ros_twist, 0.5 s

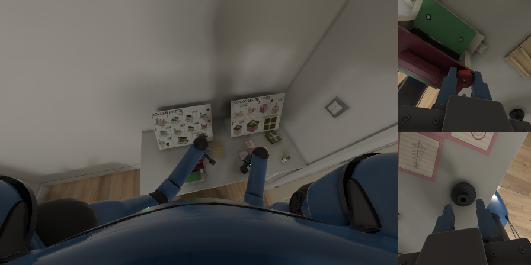R 349 -340 74, 0 0 -100, -78 -63 0, 38. L 398 -32 127, 0 0 -100, 53 -85 0, 27. Base. Camera 99 -5 941, 53 -3 -85, -6 -100 0

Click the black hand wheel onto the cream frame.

right_twist: {linear: {x: 0.000, y: 0.000, z: 0.000}, angular: {x: 0.00, y: 0.00, z: 0.00}}
right_gripper: {position: 0.038}
left_twist: {linear: {x: 0.000, y: 0.001, z: -0.001}, angular: {x: 0.02, y: 0.01, z: -2.09}}
left_gripper: {position: 0.000}
cmd_vel: {linear: {x: 0.000, y: 0.000}, angular: {z: 0.000}}
